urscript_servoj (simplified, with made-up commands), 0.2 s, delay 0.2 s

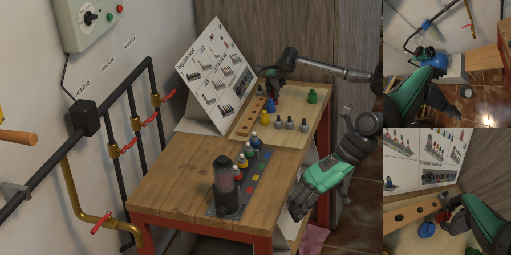R joints 15 32 21 77 -2 -75 52, 444 -633 806, 2 0 -100, 26 -97 0, 23, tips 15 29 124, 24 67 125, 6 66 125, -10 40 65, -21 39 58. L joints 55 86 -36 132 67 -81 55, 428 305 1075, 0 0 -100, -99 -17 0, 96, tips 15 12 123, 21 -106 124, 4 -106 125, -13 -107 122, -28 -104 102. Torso joints 283. Base. Camera 594 1346 1970, 7 -84 -54, -99 -1 -11
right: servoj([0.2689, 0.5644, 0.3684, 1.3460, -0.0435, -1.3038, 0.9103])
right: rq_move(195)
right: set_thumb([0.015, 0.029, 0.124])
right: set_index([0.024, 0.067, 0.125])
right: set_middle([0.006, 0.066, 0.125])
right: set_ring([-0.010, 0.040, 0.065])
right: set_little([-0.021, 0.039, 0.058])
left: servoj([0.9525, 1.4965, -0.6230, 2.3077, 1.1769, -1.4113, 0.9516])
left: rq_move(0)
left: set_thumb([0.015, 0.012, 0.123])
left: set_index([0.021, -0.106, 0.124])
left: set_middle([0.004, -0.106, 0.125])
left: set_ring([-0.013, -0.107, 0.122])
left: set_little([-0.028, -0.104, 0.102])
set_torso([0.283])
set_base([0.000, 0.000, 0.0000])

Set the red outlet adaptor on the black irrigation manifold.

right: servoj([0.2642, 0.5877, 0.3641, 1.3846, -0.0199, -1.3465, 0.9113])
right: rq_move(237)
right: set_thumb([0.017, 0.048, 0.118])
right: set_index([0.023, 0.057, 0.123])
right: set_middle([0.006, 0.056, 0.122])
right: set_ring([-0.010, 0.040, 0.061])
right: set_little([-0.020, 0.039, 0.054])
